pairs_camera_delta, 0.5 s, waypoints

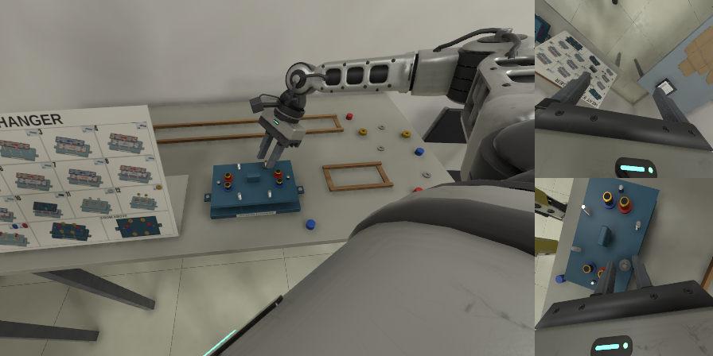R -3 -49 574, -38 76 53, -58 -64 50, 30. L -516 -21 -14, 0 61 79, -81 47 -36, 110. Base. Head -36 52. Camera 1329, 0 -61 -79

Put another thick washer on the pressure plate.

R: position x=+68 y=-35 z=-9 rotation rx=+3.1 ry=+1.4 rz=-4.4 grip=+5 | L: position x=-1 y=+0 z=+0 | base forward=+0 left=+0 turn_left=+0.0 | head pan=+0.3 tilt=-0.2
